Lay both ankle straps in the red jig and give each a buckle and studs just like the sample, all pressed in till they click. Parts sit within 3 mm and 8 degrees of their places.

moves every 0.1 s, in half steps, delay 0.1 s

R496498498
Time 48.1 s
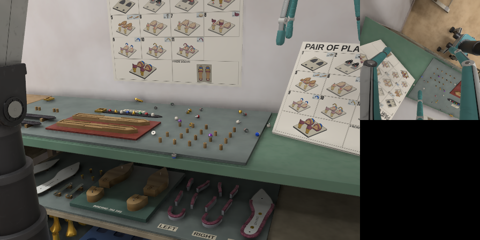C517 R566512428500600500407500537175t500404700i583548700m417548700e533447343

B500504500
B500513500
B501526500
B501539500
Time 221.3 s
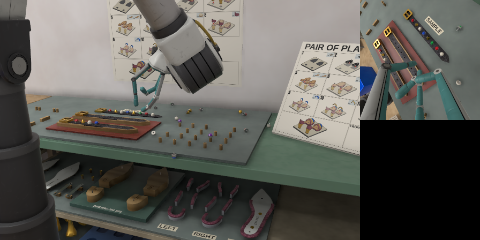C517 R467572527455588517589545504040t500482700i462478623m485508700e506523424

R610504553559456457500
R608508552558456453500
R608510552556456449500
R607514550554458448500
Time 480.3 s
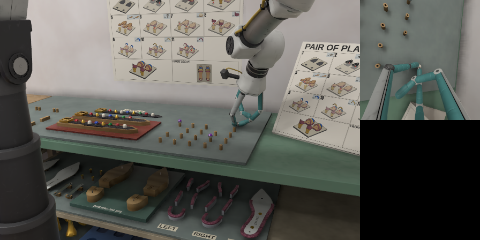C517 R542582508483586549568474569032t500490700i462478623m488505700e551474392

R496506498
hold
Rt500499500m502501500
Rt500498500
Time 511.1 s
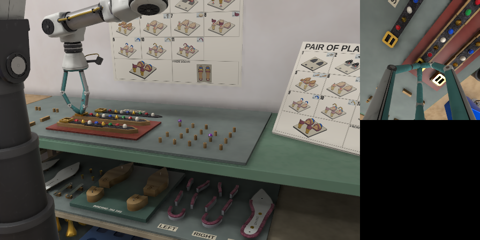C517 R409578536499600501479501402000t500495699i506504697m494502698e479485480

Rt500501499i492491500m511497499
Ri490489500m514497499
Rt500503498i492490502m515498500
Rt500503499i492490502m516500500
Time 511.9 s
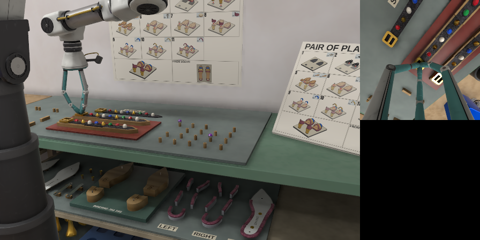C517 R409576536500600500479500402000t500493699i506500702m498503702e479485480

R460480407i498504496
R453496386i496503496
R461502406
R475502441
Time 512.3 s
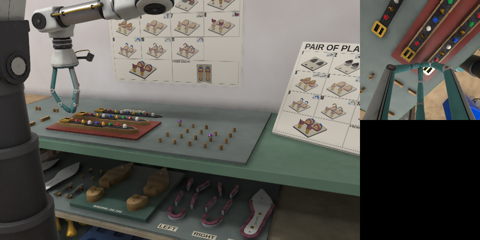C517 R404574523500600501479501402000t500494699i507503699m496504698e483484479

R489502472
R494506490
R495514496
R496524498
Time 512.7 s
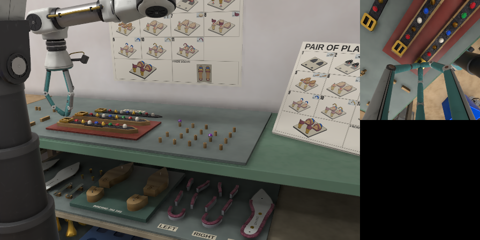C517 R402574518500600500479500402000t500494699i506503699m496504698e484486478

R498536499
R498546499
R497542501
R498540499i493498499m502496500
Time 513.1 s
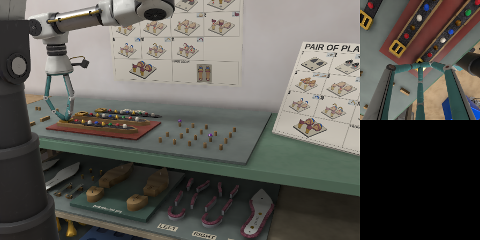C517 R402578518500600500479500402000t500494699i507503697m496504697e483488477

Ri490498500m503495501
R499536502t500503499i487498501m503493502
Rt500506499i486500502m505492503
Ri485501502m506490502
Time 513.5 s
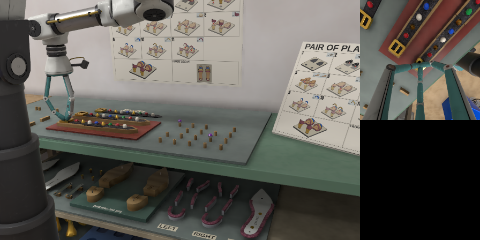C517 R402578517500600501479501402000t500494699i507502697m497503697e482488477

R499530502t500504499i484503501
R499494502
R507466499
R538466485
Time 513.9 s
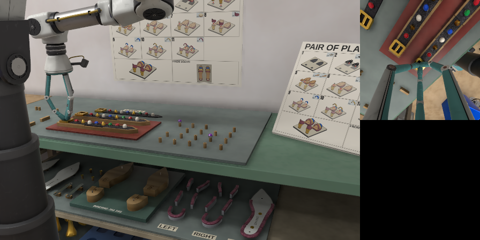C517 R402577517500600500479500402000t500493700i505502701m496502701e482488478

R568476471t500503499i500497496m502501496
R565490467
R542498478
R515502492
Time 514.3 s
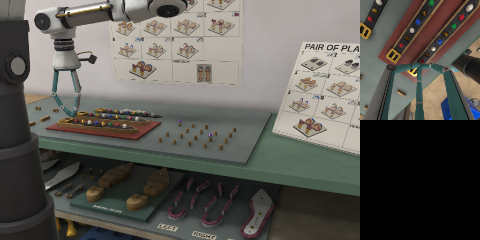C517 R411574514500600500479500402000t500493700i504505699m494502699e492486475

R501508498t500503499
R496520500m503499499
R496530500
R498540499
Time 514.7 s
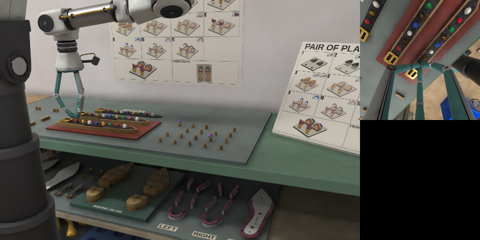C517 R412576514500600500479500402000t500494700i505504699m494503699e493487474

R498542499
R499538497t500503498i494495498m504498498
Rt500505498i490491497m506496498
Rt500507498i486488497m508495498
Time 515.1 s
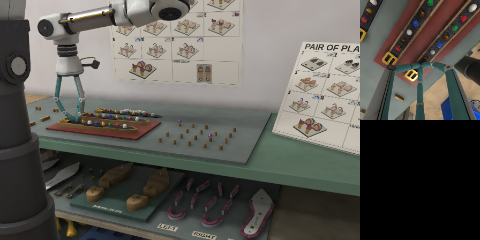C517 R412578514500600501479501402001t500494698i507505698m495503698e492488474

Rt500509499m510493498
Rt500511498i488488498m512492497
Rt500512498i487488498m514491497
R499508497
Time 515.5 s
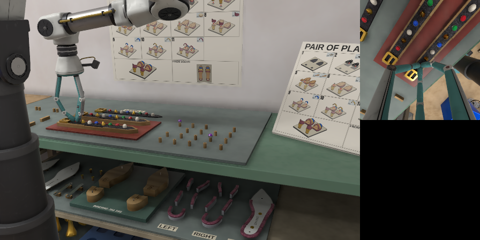C517 R412578514500600501479501402001t500495699i508505699m495503699e492488474

R501472498
R515462492
R535470483t500501498i494497495m503499496
R542488478i496499496m501500497
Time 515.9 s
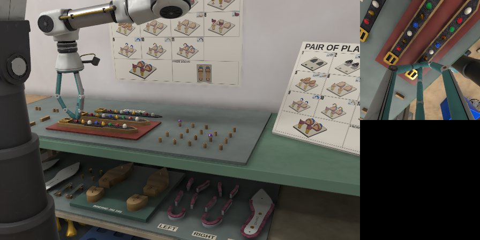C517 R413575514500600500479500402000t500496700i506502701m496502701e493487474

R531504482
R515514492i497499498
R502524496
R498534499
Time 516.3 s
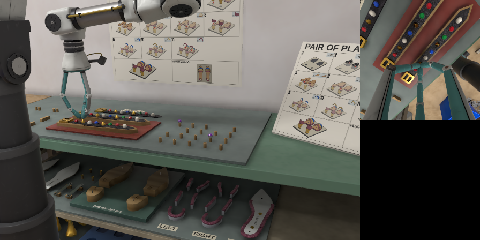C517 R418575512500600500479500402000t500495699i506503699m495503699e499486472

R496542498
R498538499i497498499m502498499
Rt500502500i493497500m503497500
Ri488494499m505495500
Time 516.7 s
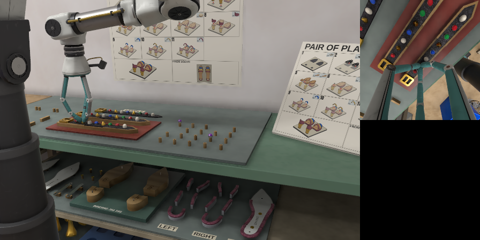C517 R418578512499600501479501402001t500495698i508504698m495504698e498488471

Rt500504501i485492498m507493500
Rt500505501i484491497m509491498
Rt500506501i482490496m511490497
R499522497t500507499i480488492m513488494
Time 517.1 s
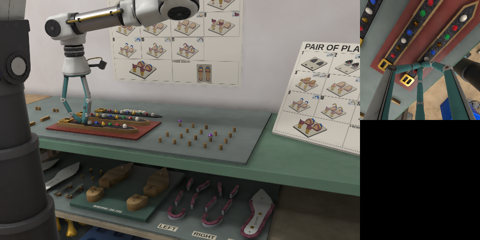C517 R418578512500600501479501402001t500495700i508505700m495503700e498488471

R499488497e507486503
R504460495
R524462487
R541476480t500502496i497498496m502502497
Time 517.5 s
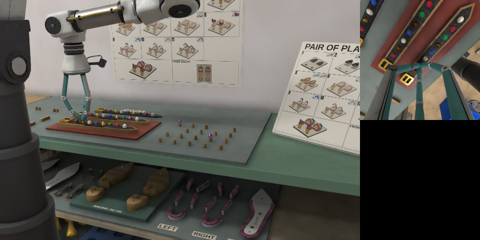C517 R418575512500600500479500402000t500494701i501501699m495499699e498487472

R539498479t500502497i501501498m502503498
R524508487i501501499
R507520495
R499530497
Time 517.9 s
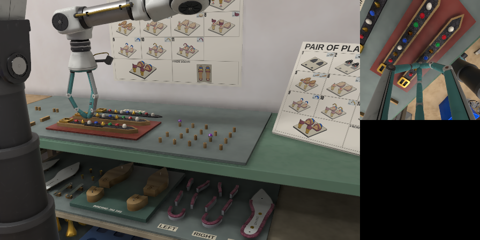C517 R424575509500600500479500402000t500493699i504503698m494502698e505485469

R496538498i499498500
R498540499
R498536499t500504499i497496500m506499499
Rt500506499i495494501m509498499
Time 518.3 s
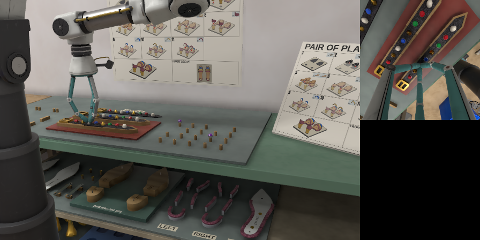C517 R424578509500600501479501402001t500494698i506505698m494503698e504486469

Rt500507500i491490500m512496499
Rt500508500i490489500m514494498
Rt500508500i488487498m516492497
Rt500509498i485485495m517490494
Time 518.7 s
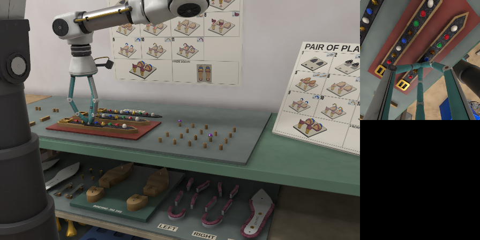C517 R424578510500600501479501402000t500495700i507505700m495504700e504487469

R500510496
R500474496
R513464491
R535472483t500501497i495499495m503499496
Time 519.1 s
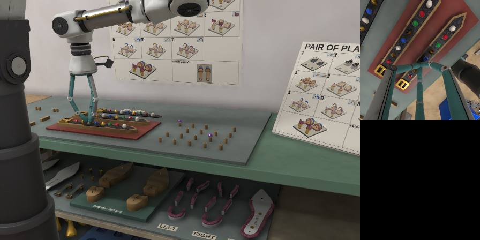C517 R424576509500600500479500402000t500495700i506501701m497501700e504486469

R542488478t500501497
R533502483t500502498i496501496m500500498
R515514492i496500499
R504524497
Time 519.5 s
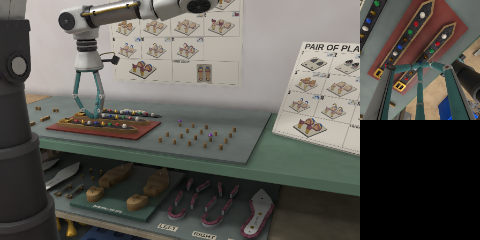C517 R430574507500600500479500402000t500494699i506502698m495503698e510484466

R498536499
R496542498
R496538498m503497500
R499534497t500502500i492496497m505494499
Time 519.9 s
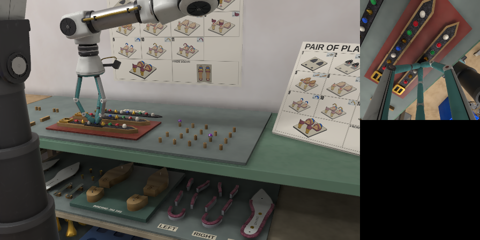C517 R430578507500600501479501402001t500495698i507504699m495505698e510486465

Rt500504500i488494497m508491499
Rt500506500i484493497m510489499
R499530497t500508499i483493497m512487498
Rt500510498i482494497m513485496
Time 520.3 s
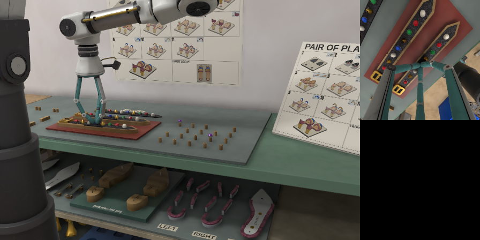C517 R430578507500600501479501402001t500494700i508503699m495504699e509486466

R499524497t500512496i480494495m514484494
R499492497
R504464495
R524464487
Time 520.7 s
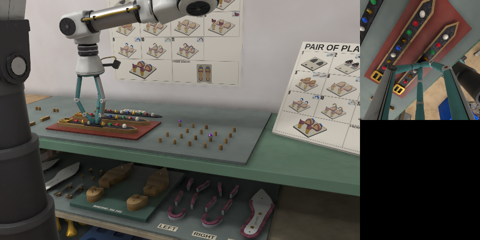C517 R430577507500600500479500402000t500495700i507503701m494502701e509486466

R541478480t500500499i497498496m503501496
R539496479i500497497m504502497
R524510487m504501497
R507520495
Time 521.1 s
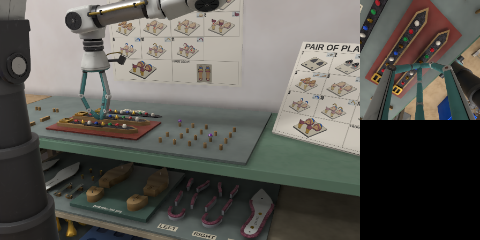C517 R436574505500600500479500402000t500495699i505504699m494503699e514483463

R499530497i498498499
R496538498
R496540498
R499536497i496497499m504498499
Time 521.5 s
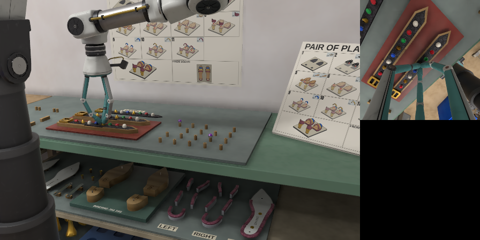C517 R436578504500600501479500402000t500495698i506504698m495503698e515485462

Rt500502500i493495499m506497499
Rt500504500i487491498m509495498
Rt500504501i485490498m511493498
R500528496t500505501i485489497m513491497
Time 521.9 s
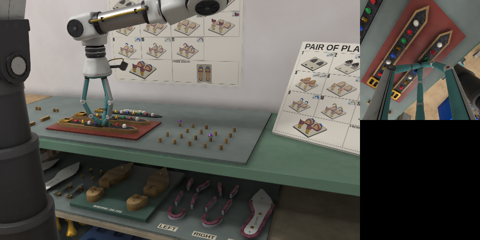C517 R436578505500600501479501402001t500495699i508505699m494504699e514486462

Rt500507500i482488494m516490495
R500506496
R500470496
R513458491
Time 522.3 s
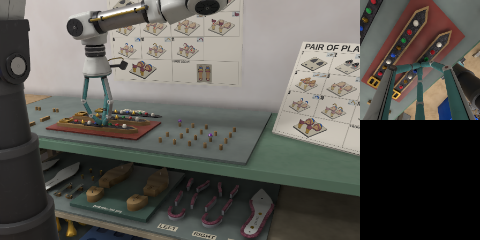C517 R436578504500600501479501402001t500494701i508503701m495502700e514485462

R535468483t500503496i494498495m504500496
R542488478t500502496
R533504483t500502497i498502498m501501498
R513514491t500502500i498500500m501499500
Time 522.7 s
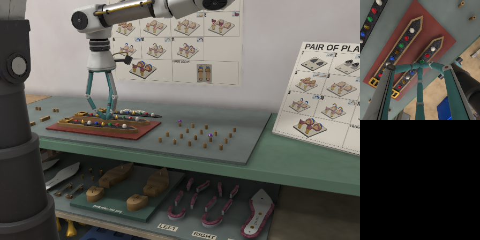C517 R441574502500600500479500402000t500494698i505502698m496503698e519483460

R504524497
R498534499
R496542498
R496538498t500503499m503498499
